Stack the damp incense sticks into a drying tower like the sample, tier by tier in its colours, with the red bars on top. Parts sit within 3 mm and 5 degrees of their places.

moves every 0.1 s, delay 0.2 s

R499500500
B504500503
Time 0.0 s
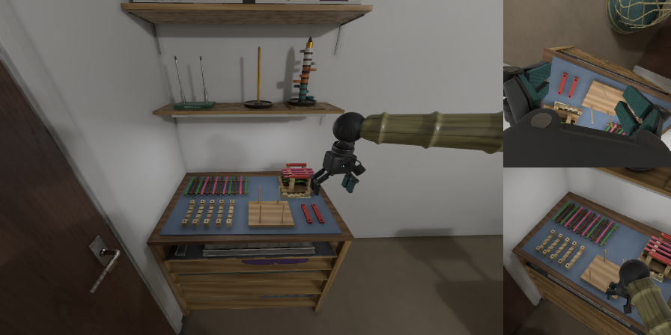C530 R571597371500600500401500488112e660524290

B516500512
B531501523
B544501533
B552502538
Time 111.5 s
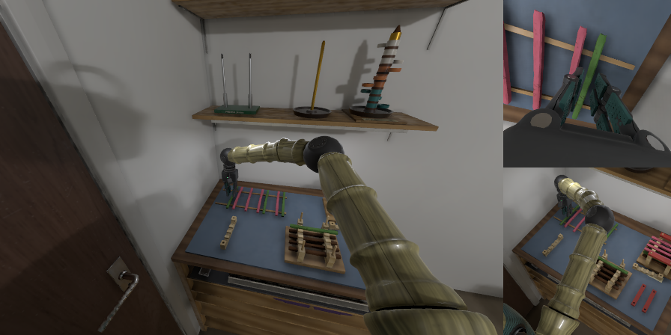C530 R469657441500600500402500519022e556559367

R501518512e493517502
R501516507e495512501
R500512502e497508501
R500508500e499506501
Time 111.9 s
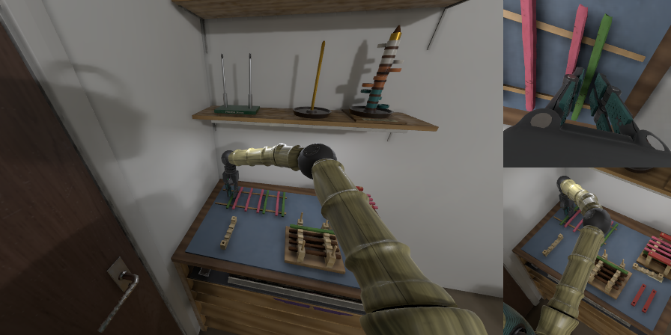C530 R469664446500600499402500520022e552565367

R500506499
hold
R500500500
R500499500500501500490
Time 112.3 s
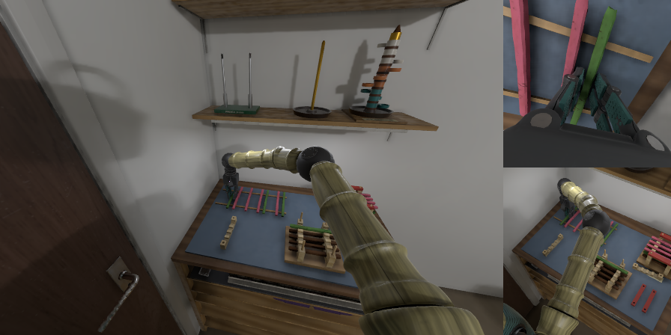C530 R469667446500600500402500520022e552568368

hold
R500500500
R500500500501500500497
hold
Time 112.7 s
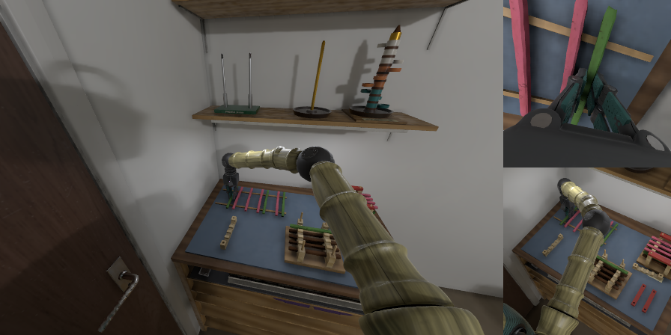C530 R469667447500600500402500521013e552568368

hold
R500500500500500500496
R500500500500500500509
hold
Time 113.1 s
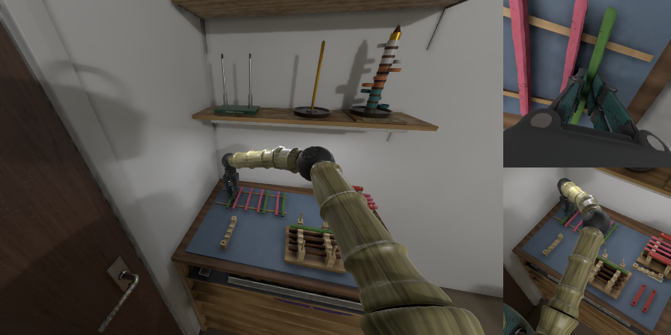C530 R469667447500600500402500521013e552567368

hold
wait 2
R500491500
R501479498
R508465493
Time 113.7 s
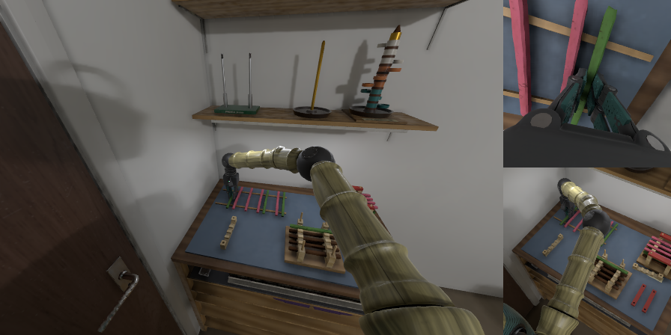C530 R469667447499600500402500521013e552567368

R516458486500498500500e527469495
R525460479499494500500e539470493
R532467473499489499500e545471490
R536473470499485499500e548473488
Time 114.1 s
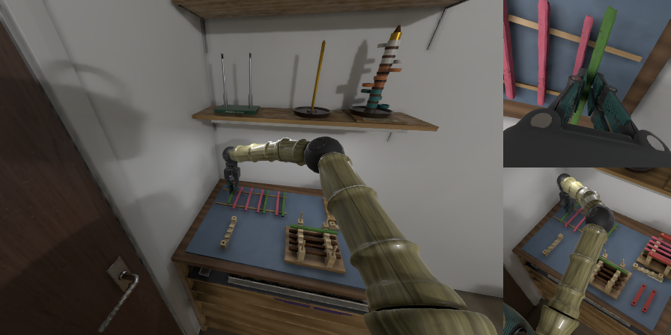C530 R473654444500600501402499520013e559557366

R536477468499482500500e550478486
R538480468498480500500e550483485
R539483467498480500500e549485483
R539485467499480500500e549487481
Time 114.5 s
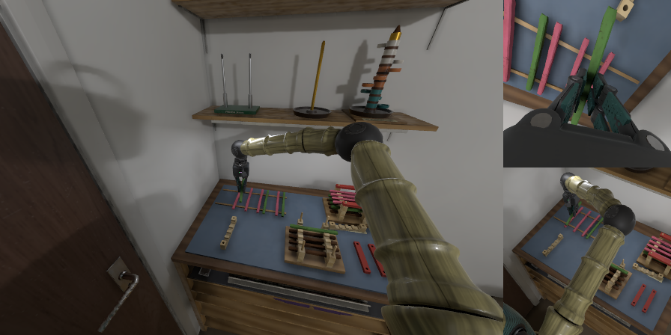C530 R487642432500600501400500499013e579546361

R539486466499480499500e549490479
R540488465499480499500e548493478
R541489466499480499500e548495476
R540490466499480500500e546497475
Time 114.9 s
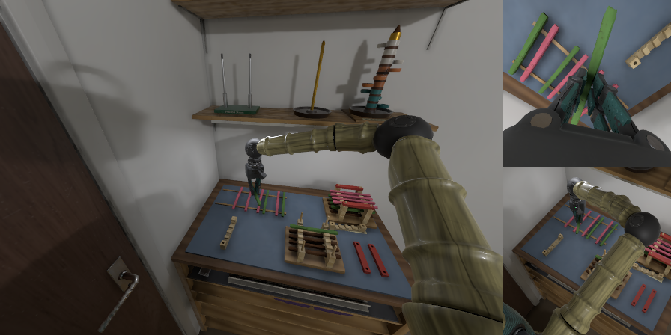C530 R504635418500600501405500470013e600540353

R540492466499480500500e546499473
R541492465499480499500e545501471
R541493465499480499500e544504470
R541494465499480499500e544506468
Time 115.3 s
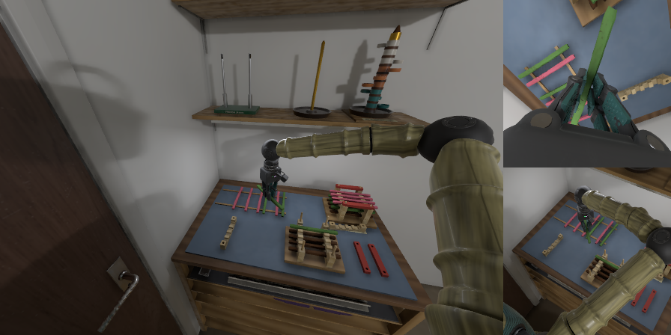C530 R522631404499600501417500444013e621538342

R541495465499480499500e543508466
R541496466499480500500e542511464
R541497465498480500500e541513462
R540497465499480499500e539515461
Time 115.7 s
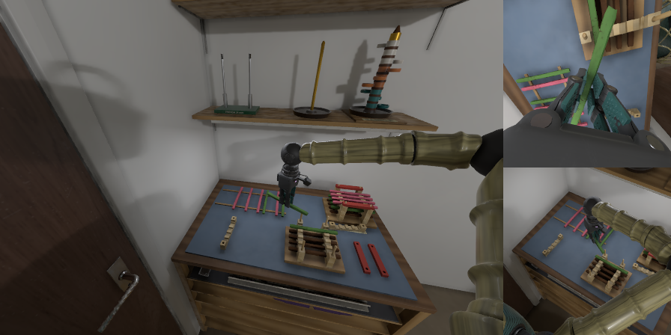C530 R540628389500600501437501422013e641541328

R539498466499480499500e537517460
R535500470499481499500e533519463
R529503476499483499500
R518507485499488499500
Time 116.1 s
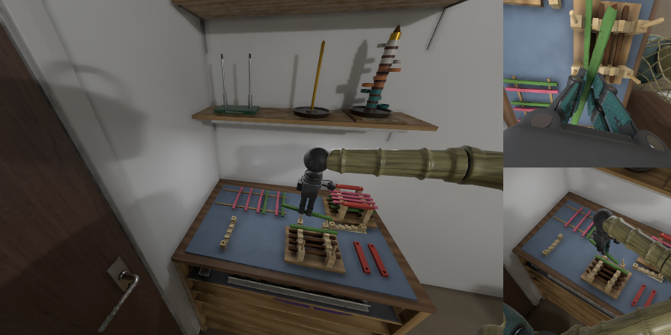C530 R557626375499600500463500407013e658547311

R507510493499494500500
R501510498500497500500
R500507500
R500503500
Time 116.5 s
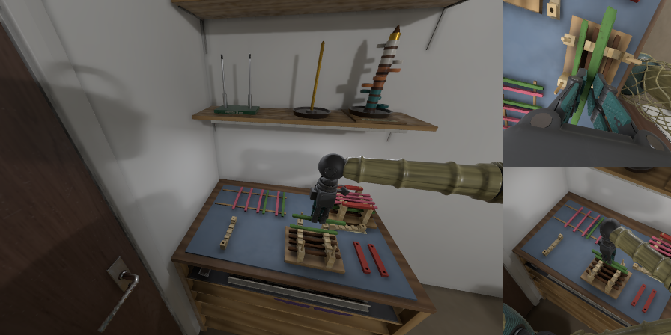C530 R566629368500600500480500402013e666553302

hold
hold
hold
hold
hold
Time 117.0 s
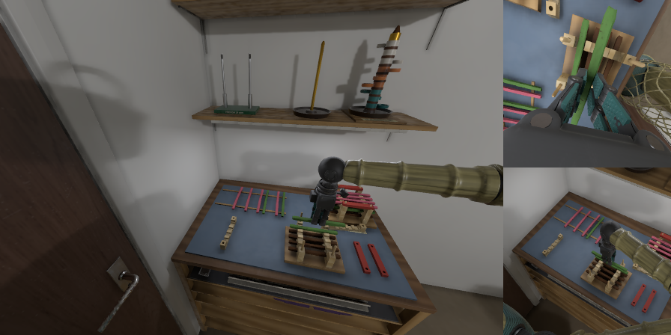C530 R566631368500600500481500402013e666554302

hold
R498499499
hold
R499499500
hold
R500504500
R499511500
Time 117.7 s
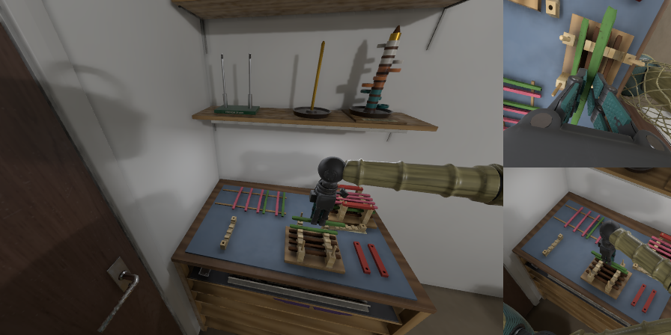C530 R566631368500600500481500402013e666554303

R499521500
R499532500
R500535500e498511507
R500530500e499512506
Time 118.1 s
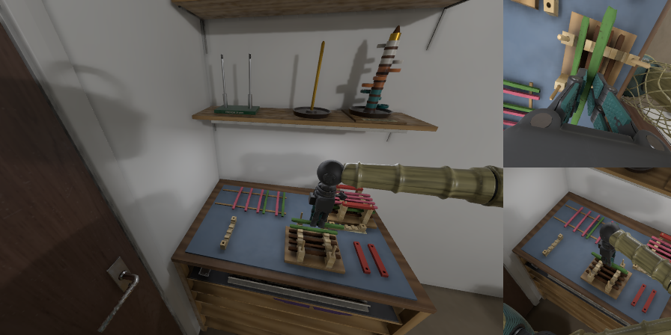C530 R566636368500600500481500402013e665554304

R500522500500501500500
R500515499
R499510499
R499506500
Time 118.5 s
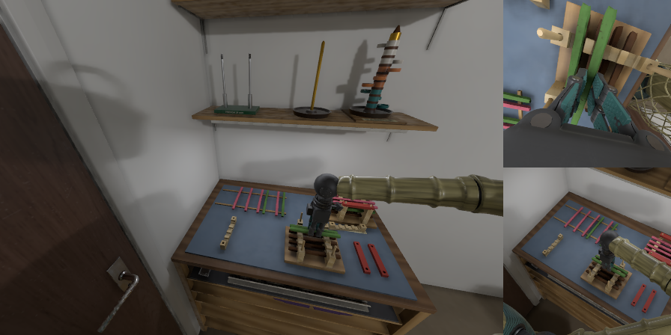C530 R566649368500600500480500402013e664558306

R499504500
hold
hold
hold
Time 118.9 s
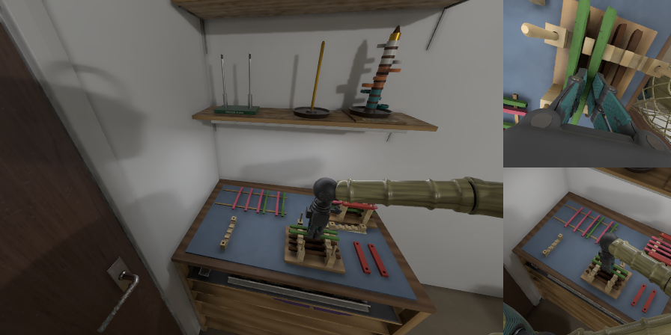C530 R566652368500600500480500402013e664559307

R500499500500500500510
R500499500500500500504
hold
hold
hold
